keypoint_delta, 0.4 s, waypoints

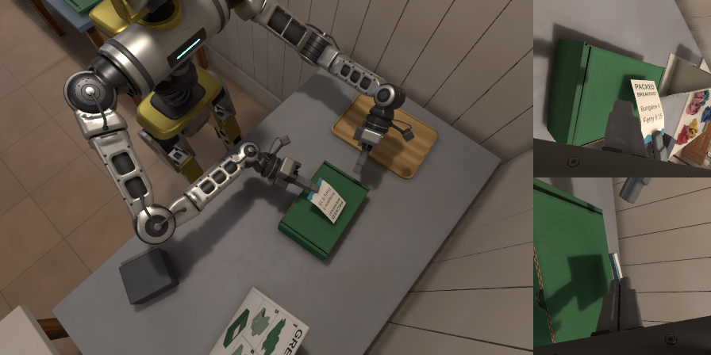R 130 772 284, 88 31 -35, 29 -95 -11, 0. L 257 766 341, -27 69 -67, -41 -71 -57, 0. Base. Camera 926, 0 92 38, 100 0 0

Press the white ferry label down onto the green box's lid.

R500542502499501501499501500 L491524430474503518475503518 B500500500
